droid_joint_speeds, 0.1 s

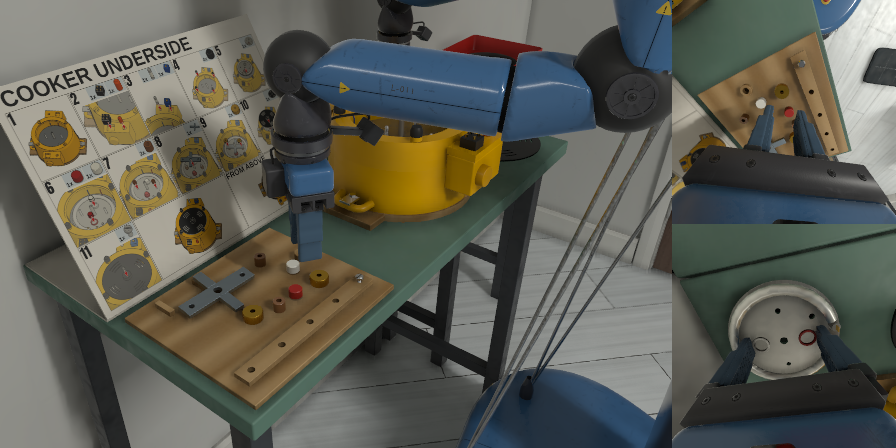R joints 14 27 44 0 -71 -93, 547 -335 10, 0 0 -100, -98 20 0, 87. L joints 10 -2 95 0 -93 33, 416 271 73, 0 0 -100, -68 74 0, 30. Torso joints 785. Base. Camera 88 840 520, 38 -75 -54, -89 -45 0

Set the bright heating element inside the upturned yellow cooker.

[0.00, -0.01, 0.02, 0.00, -0.01, 0.00, 0.18, 0.18, 0.06, -0.32, 0.02, 0.30, 0.17, 0.68, 0.000, 0.000, 0.000, 0.00]
